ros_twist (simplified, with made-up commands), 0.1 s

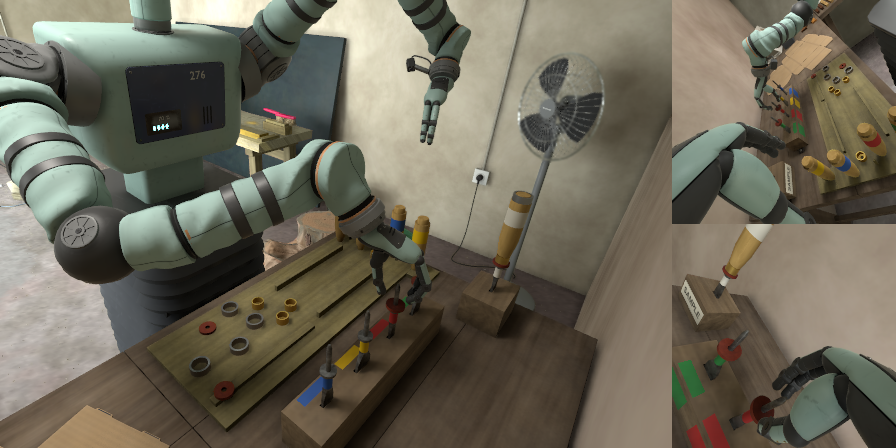R 580 25 143, 4 2 -100, 94 35 4, 30, tips 13 19 105, 21 61 106, 6 61 106. L 418 384 277, 0 0 -100, -42 91 0, 81, tips 13 10 103, 20 -89 104, 5 -89 105. Base. Camera 778 -379 491, -54 69 -48, 77 64 5

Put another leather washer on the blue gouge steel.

right_twist: {linear: {x: -0.055, y: -0.087, z: 0.167}, angular: {x: 0.00, y: 0.00, z: -0.07}}
right_gripper: {position: 0.041}
right_thumb: {thumb_x: 0.000, thumb_y: -0.018, thumb_z: 0.000}
right_index: {index_x: 0.000, index_y: 0.010, index_z: 0.000}
right_middle: {middle_x: 0.000, middle_y: 0.020, middle_z: 0.000}
left_twist: {linear: {x: 0.001, y: 0.004, z: -0.002}, angular: {x: 0.00, y: 0.00, z: 0.00}}
left_gripper: {position: 0.081}
left_thumb: {thumb_x: 0.000, thumb_y: 0.000, thumb_z: 0.000}
left_index: {index_x: 0.000, index_y: 0.000, index_z: 0.000}
left_middle: {middle_x: 0.000, middle_y: 0.000, middle_z: 0.000}
cmd_vel: {linear: {x: 0.000, y: 0.000}, angular: {z: 0.00}}
